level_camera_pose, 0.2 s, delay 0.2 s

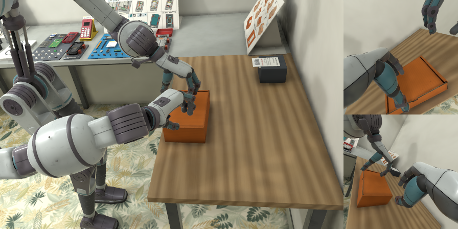R -40 595 728, 29 87 39, 59 -49 64, 38, tips 22 29 153, 30 87 154, 6 87 154. L -28 648 923, 9 100 -3, -97 10 22, 80, tips 11 23 147, 30 -73 153, 6 -81 154. Base. Camera 1531, -7 62 78, 99 11 0
R490649432529587539559451564038t500500500i500500500m500500500 L493662481509600497403510522080t500500500i500500500m500500500 B500500500

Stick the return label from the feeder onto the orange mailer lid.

R486647430537585537560448561038t500499500 L493660481509600498403509522077t501497502
